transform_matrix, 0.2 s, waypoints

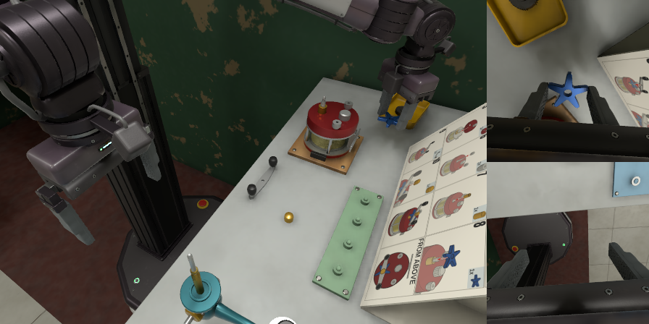R 209 -243 177, 0 0 -100, 0 -100 0, 110. L 476 284 71, 1 0 -100, 77 -64 1, 53. Base. Camera 485 -369 489, -39 60 -70, 86 51 -3
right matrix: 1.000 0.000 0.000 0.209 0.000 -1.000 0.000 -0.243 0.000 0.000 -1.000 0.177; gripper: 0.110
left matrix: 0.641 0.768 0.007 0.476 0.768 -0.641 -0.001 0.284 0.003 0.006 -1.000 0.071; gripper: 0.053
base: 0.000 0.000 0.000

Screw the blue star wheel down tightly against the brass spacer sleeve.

right matrix: 1.000 0.000 -0.001 0.209 0.000 -1.000 -0.001 -0.243 -0.001 0.001 -1.000 0.177
left matrix: 0.277 0.961 -0.002 0.450 0.961 -0.277 0.005 0.269 0.004 -0.003 -1.000 0.111; gripper: 0.043
